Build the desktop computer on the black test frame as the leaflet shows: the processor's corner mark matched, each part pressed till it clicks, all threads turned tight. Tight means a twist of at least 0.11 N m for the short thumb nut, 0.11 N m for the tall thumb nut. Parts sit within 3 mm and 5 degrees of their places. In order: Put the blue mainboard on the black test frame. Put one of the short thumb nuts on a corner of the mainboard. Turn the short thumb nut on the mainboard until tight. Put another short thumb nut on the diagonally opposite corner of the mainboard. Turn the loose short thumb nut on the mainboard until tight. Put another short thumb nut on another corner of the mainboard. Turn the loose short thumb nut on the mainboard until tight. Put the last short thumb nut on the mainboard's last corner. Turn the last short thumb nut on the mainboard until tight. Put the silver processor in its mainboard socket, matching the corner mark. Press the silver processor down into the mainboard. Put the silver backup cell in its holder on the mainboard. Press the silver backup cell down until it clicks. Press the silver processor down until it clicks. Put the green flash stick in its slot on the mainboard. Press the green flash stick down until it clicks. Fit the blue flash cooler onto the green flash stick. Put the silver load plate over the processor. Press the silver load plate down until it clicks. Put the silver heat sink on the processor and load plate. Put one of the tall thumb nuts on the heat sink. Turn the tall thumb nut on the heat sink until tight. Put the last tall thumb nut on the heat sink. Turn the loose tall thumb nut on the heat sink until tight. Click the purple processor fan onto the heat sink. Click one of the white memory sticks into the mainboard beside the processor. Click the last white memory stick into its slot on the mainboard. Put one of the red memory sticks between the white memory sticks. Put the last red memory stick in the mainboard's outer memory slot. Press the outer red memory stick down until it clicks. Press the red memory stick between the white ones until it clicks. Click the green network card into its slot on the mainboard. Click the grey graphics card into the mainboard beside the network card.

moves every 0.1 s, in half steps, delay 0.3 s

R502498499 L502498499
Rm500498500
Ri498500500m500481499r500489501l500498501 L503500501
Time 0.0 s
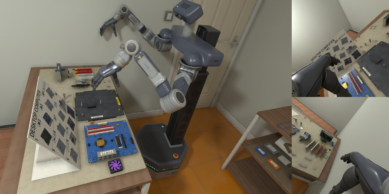C536 R440623626500600500403500475096t515488623i521606624m504606625r487607622l472604602e522620652 L469625440500600500597500526096t515512623i521394624m504394625r487393622l472396602e549618412

Ri496500500m500456485r500458494l502476507
Ri495500500m502445462r502437467l506446496
Rm502460457r503450448l507439468
Ri498500500m502483469l505462455
Rl501489465
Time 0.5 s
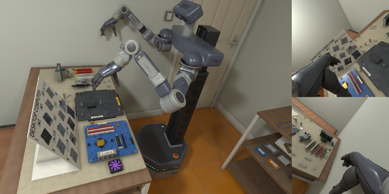C536 R440623626500600500403500474080t515488623i517606624m504560609r488562613l474576609e522620652 L469625440500600500597500526096t515512623i521394624m504394625r487393622l472396602e549618412

Rm500499494l500500486
Rm500500496r500501495l501500495
R504492500l501501497 L502492499
R504478500r500500498l501500498e499482498 L502478499e498482501
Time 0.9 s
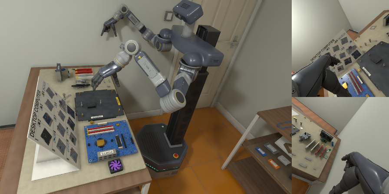C536 R440623626500600500403500474072t515488623i515605624m506544577r490539571l478538563e522620652 L469625440500600500597500526096t515512623i521394624m504394625r487393622l472396602e549618412

R502464499r500500499l500501499e499464498 L504464500e500464500
R502458499e500456500 L504458500e502458499
R504462500e500464500 L503464498e500464500
R503474501e499476498 L502474499e497474499
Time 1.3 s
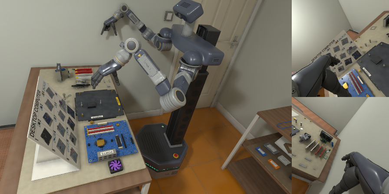C536 R440618626500600500403500474072t515488623i515605624m506544575r490540567l479538560e522615652 L469620440500600500597500526096t515512623i521394624m504394625r487393622l472396602e549614412

hold
hold
hold
hold
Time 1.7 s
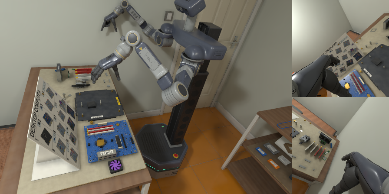C536 R440613626500600500403500474072t515488623i515606624m506544575r490540566l479539560e523610652 L469615440500600500597500526096t515512623i521394624m504394625r487393622l472396602e549608412

R508496486
R513498471
R522498447
R531498428
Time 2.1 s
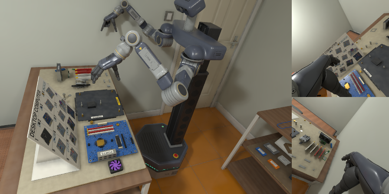C536 R441613625500600500403500475072t515488623i515606624m506544575r490540566l479539560e522610652 L469615440500600500597500526096t515512623i521394624m504394625r487393622l472396602e549608412

R535498418e493496497
R531498420
R525498441
R516500465500500500500
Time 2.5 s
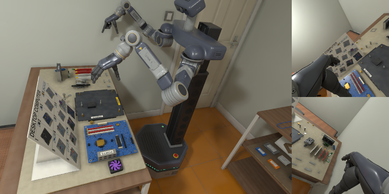C536 R446613611500600500403500474072t515488623i515606624m506544575r490540566l479539560e521611651 L469615440500600500597500526096t515512623i521394624m504394625r487393622l472396602e549608412

R507498484
R504498495
hold
hold
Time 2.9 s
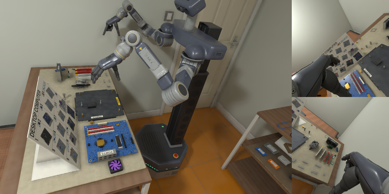C536 R449613602500600500403500475072t515488623i515606624m506544575r490540566l479539560e519610650 L469615440500600500597500526096t515512623i521394624m504394625r487393622l472396602e549608412

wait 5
R504498500
hold
hold
R503498501
hold
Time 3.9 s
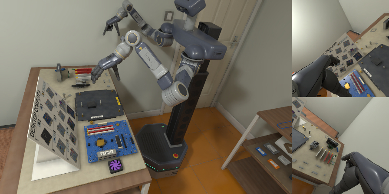C536 R449613601500600500403500475072t515488623i515606624m506544575r490540566l479539560e519610650 L469615440500600500597500526096t515512623i521394624m504394625r487393622l472396602e549608412

B501500500
B508500504
B520500509
B532501515
B540501519
B543501520
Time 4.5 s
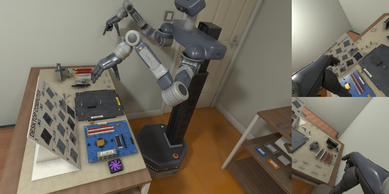C536 R448612600500600500403500474072t515488623i515605624m506544575r490540566l479539560e514610648 L468614439500600500596500526096t515512623i521394624m504394625r487393622l472396602e547608411

B540501518
B532501515
B520500510
hold
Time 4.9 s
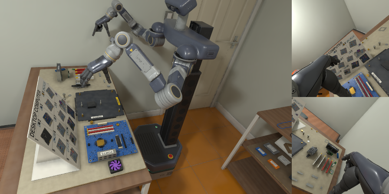C536 R426613587500600500405500468072t515488623i515606624m506544575r490540566l479539560e490610639 L455615426501600500595499532096t515512623i521394624m504394625r487393622l472396602e537608404

hold
hold
hold
hold
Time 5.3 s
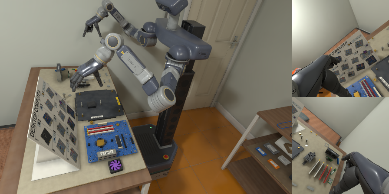C536 R418613581500600500406500466072t515488623i515606624m506544575r490540566l479539560e484610636 L452615421500600500594499534096t515512623i521394624m504394625r487393622l472396602e535608401

hold
hold
hold
hold
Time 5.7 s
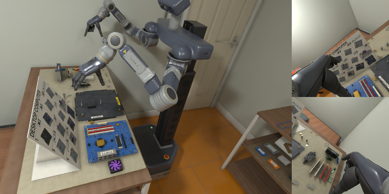C536 R419613581500600500406500466072t515488623i515606624m506544575r490540566l479539560e484610636 L452615422500600500594500534096t515512623i521394624m504394625r487393622l472396602e535608402

hold
R507506484t500505501i500495501 L507510491500510500500t500495501i500505501m500506500r500506500l500504502
R512512462t500512501i500489501 L515522482500522500500t500489501i500512501m500512500r500512500l500509505
R523522433t500512501i500488501 L527540467500538500500t500488501i500513501m500512500r500512500
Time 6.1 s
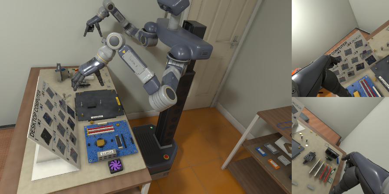C536 R419613581500600500406500466072t515488623i515606624m506544575r490540566l479539560e484610636 L452615422500600500594500534096t515512623i521394624m504394625r487393622l472396602e535608402

R532532406t500513500i500487500e469500479 L537554457500552500500t500487500i500511500m500512500r500512500l500506503
R539536390t500506501i500493501m500500499l500500499 L544564448501560502500t500488500i500511500m500512500r500512500l501509503
R541538386t501525499i501475499m500500497r500500497l500500498 L545566447501564502500t500488500i500511500m500512500r500512500l501510502
R540540387t500507500i500493500m500500499r500500499l500500499 L545568447500566500500t500487500i500511500m500512500r500512500l500511501
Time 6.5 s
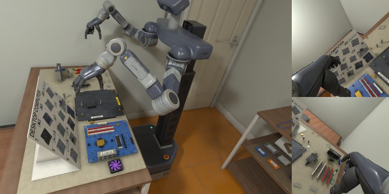C536 R422617571500600500406500466054t515500624i515593625m506544575r490540566l479539560e480611633 L456621417501600500599499513078t515500624i521407626m504406625r488405622l472404607e543618401

R538542388t501526496i502476496m500500498r500500498l500500499e438492439 L544568448499568498500t500494500i500502500m500501500r500505500l500507500
R538540388t499490500i499512500m500500502r500500501l500500501e437486430 L545568450500568500500t501477496i500511499m500505499r500505500l500506500
R540540387e436490413 L545566450498566501500t500498500i500504500m500504500l500504500
R540540387e440492403 L544566448498566501500t501488498i500510499m500507499l500503500
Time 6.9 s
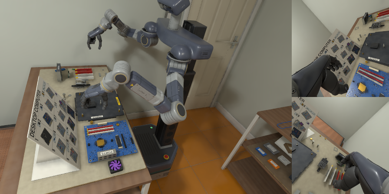C536 R430626545500600500406500466028t516517625i516576625m506544573r490540565l479539559e467609622 L465636405500600501594500465049t515485624i521421626m504421625r488421622l473417609e551629403

R540540387r500500501e447494392 L542566449498566501500t499508501i500498500m500502500
R538538388e455498387 L539566456498562501500
R538540388e466502385 L536566462497552499500
R538540388e477506381 L524570474499534498500
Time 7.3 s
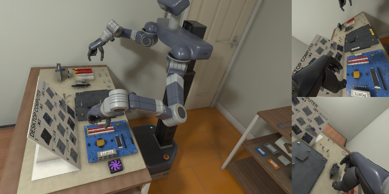C536 R438635520500600501406500466041t515508625i515586625m506544574r490540566l479539559e453607601 L474652393500600501565501424031t516474623i521429625m504425625r488424622l473422609e550629403

R540540387e488508379 L513570487500518500500
R541540389e500512379 L505554497498508501500
R539538390e510512384 L503530501
R539538390498498501500e521514387 L502512503
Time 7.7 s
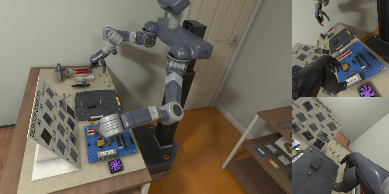C536 R445644495500600501406500466043t515507625i515586625m506544575r490540566l479539559e447608574 L480667386500600501537501407041t515481624i521425625m504425625r488424622l473422609e546629404

R539540390e530514391
R539540390e540514392
R539542390e549514396
R537546394e555516406
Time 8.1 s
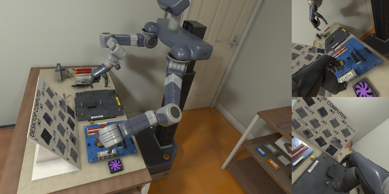C536 R453653469500600501406500466043t515507625i515586625m506544575r490540566l479539559e451610548 L481674385500600500535500406041t515481624i521425625m504425625r488424622l473422609e546631404

R530550407e557516419
R523560437
R513564467
R503550486
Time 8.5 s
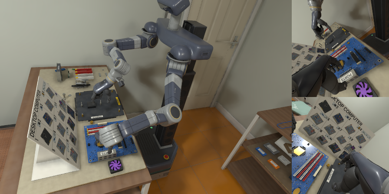C536 R461663445500600501406500466043t515507625i515586625m506544575r490540566l479539559e462613527 L481674385500600500535500406041t515481624i521425625m504425625r488424622l473422609e546631404

R500530500
R499512503
R501502502
hold
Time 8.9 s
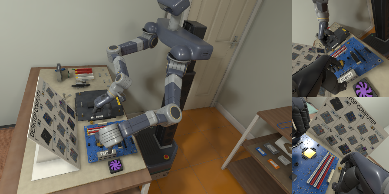C536 R463676437500600501406500466043t515507625i515586625m506544575r490540566l479539559e467619523 L481674385500600500535500406041t515481624i521425625m504425625r488424622l473422609e546631404

R502498503
hold
hold
hold
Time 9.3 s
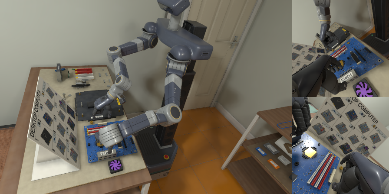C536 R463677437500600500406500465043t515507625i515586625m506544575r490540566l479539559e467619523 L481674385500600500535500406041t515481624i521425625m504425625r488424622l473422609e546631404

hold
hold
R500498504 L502496503
L503496505
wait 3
R502504503 L500504504
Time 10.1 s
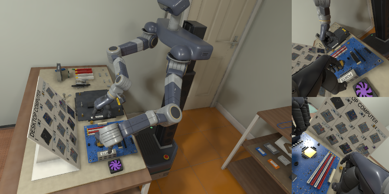C536 R463676438500600500406500466043t515507625i515586625m506544575r490540566l479539559e467619523 L481673385500600500535500406041t515481624i521425625m504425625r488424622l473422609e546631404

R502512503 L500512504
R503524505 L500524504500502500500
R503536505 L500534504
R500540504e506514499 L500540504
R500540504 L500538504
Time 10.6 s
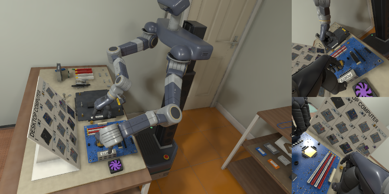C536 R463679438500600500406500466043t515507625i515586625m506544575r490540566l479539559e467621523 L481676386500600500535500406041t515481624i521425625m504425625r488424622l473422609e546633405

R501528502 L502528503
R501518502 L502518503
hold
L501500502
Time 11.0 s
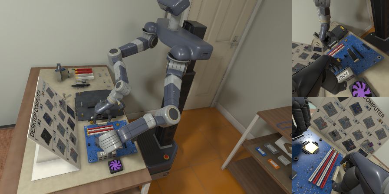C536 R463687438500600500406500466043t515507625i515586625m506544575r490540566l479539559e468624523 L480684386500600500534500406041t515481624i521425625m504425625r488424622l473422609e545635406

hold
hold
hold
hold
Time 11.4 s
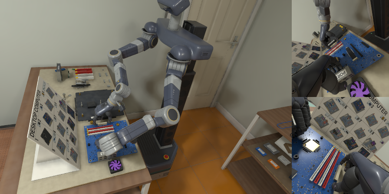C536 R463689438500600500406500466043t515507625i515586625m506544575r490540566l479539559e469625523 L481686386500600500534500406041t515481624i521425625m504425625r488424622l473422609e545636406

hold
Rt500504500i500495500 Lt500496500i500504500m500504500r500505500l500506500
hold
Ri500495500 Lt500496500i500505500m500504500r500505500l500505500
Rt500503500i500495500 Lt500497500i500504500m500504500r500505500l500505500
Rt500503500i500495500 Lt500497500i500504500m500504500r500505500l500505500
Rt500503500i500495500 Lt500497500i500504500m500504500r500505500l500505500
Rt500503500i500499500 Lt500497500i500504500m500504500r500505500l500505500
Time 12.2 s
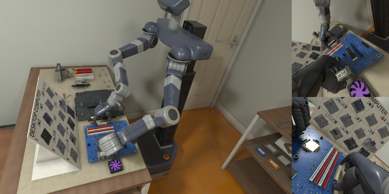C536 R463689438500600500406500466037t515511625i515581625m506544575r490540566l479539559e469625523 L481686386500600500534500406033t515477624i521430625m504429625r488429622l472428609e545636406

Rt500504500 Lt500496500i500504500m500504500r500505500l500505500
Rt501506499i501493499m500500499 Lt500501500i501500500m500501500r500500499l500505500
R502500503t502522496i503476495m500500497r500500497l500501498 Lt501486496i500507498m500503499r500503499l500501500
Rt504536490i505462488l501500497 Lt503470489i499514495m500506497r500505498
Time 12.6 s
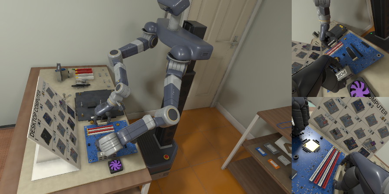C536 R463689438500600500406500466033t515513625i515578625m506544575r490540566l479539559e469625523 L480686386500600500534500406026t515475624i521434625m504434625r488435622l472435609e545636406

Rt504541487i505459485m500500497r500500497l501501497 Lt505460482i499521492m500510496
R503496501t503542486i504458484m500500497r500500497l501501498 L502494503t505462483r501506498
R504490500i502458483m500500497r500500497l500500498 L500486504t505461483i499521492m501511496l500501500
R503476501t504541486m500500497r500500497l500500498 L500474504
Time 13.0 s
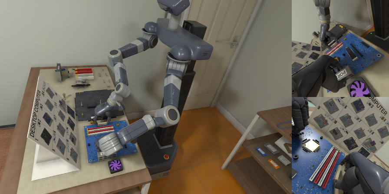C536 R463689438499600500406500466029t516516624i519576625m506544572r490540564l479539557e469625523 L481686386500600500534500406022t515473624i521435625m504435625r487435622l472437609e545636406

R502460503m500500497r500500497l500500498 L500458504
R499452510 L497450511e502480492
R494448520m500500497r500501497l500501498 L493448523
R487460540e469482530 L485458542
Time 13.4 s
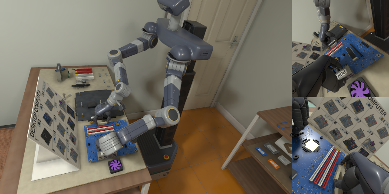C536 R463686438500600500406500466029t515516624i516576625m506544568r490540560l479540554e468623523 L481683386500600500534500406022t515472624i521435625m505435625r488435622l472437609e546635406

R477480563m500500497l500501498e458492554 L475478564
R469494577m500501498r499501499e456502566 L469492580
R470498581e458506574 L468496582
R470498581e464506575 L468498582
